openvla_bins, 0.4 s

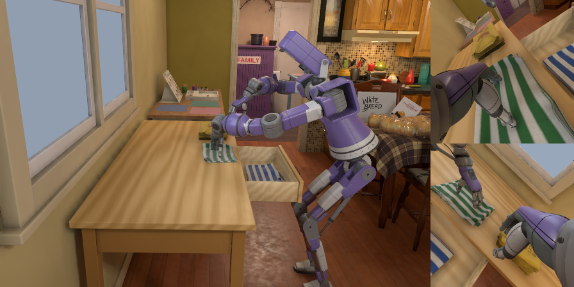R 139 -153 2145, -3 95 30, -96 6 -27, 46, tips 15 16 124, 21 78 125, 4 77 126, -13 78 122. L 17 45 1965, -2 95 32, 14 32 -94, 96, tips 15 10 123, 21 -103 125, 4 -104 125, -13 -104 122. Base. Camera 1450, 2 -95 -30

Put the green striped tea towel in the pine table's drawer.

113 136 115 128 128 128 123 128 128 128 128 128 128 128 128 128 128 128 128 125 110 117 128 111 124 240 128 125 128 128 129 128 128 130 127 128 129 128 128 128 128
